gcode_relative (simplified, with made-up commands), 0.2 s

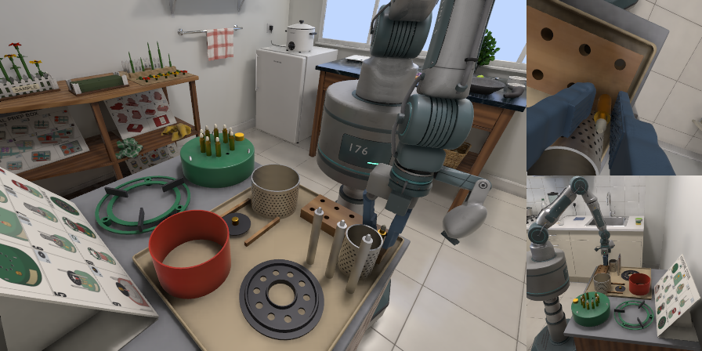R 475 88 56, 0 0 -100, 22 98 0, 22. Base. Camera 917 19 454, -75 -35 -56, -43 90 2

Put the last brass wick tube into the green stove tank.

G91 G1 X-1.0 Y-1.3 Z-1.2
